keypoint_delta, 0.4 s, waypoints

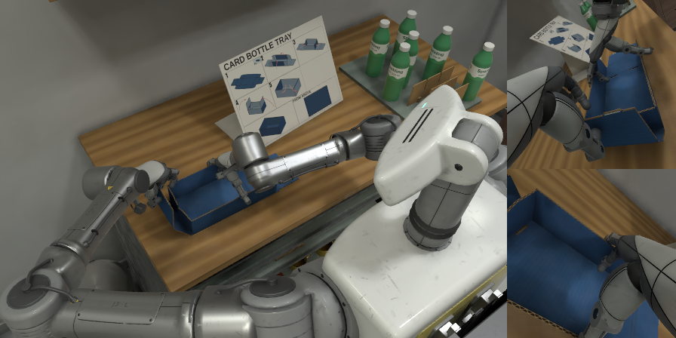R -56 1067 860, 7 99 -12, -53 14 84, 104, tips 6 -33 121, 27 150 109, 6 108 136, -18 149 112. L -222 999 780, 11 98 16, -57 20 -80, 19, tips 16 -28 123, 17 -79 123, 7 -47 80, -11 -43 71. Base. Camera 1115, 1 75 66, 100 -1 0

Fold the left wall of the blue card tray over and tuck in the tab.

R498512499504497496504502495t500505503i500493507m501507498r500493506 L418492429539488552530474541t500501498i500499501m500500500r500500500 B500500500
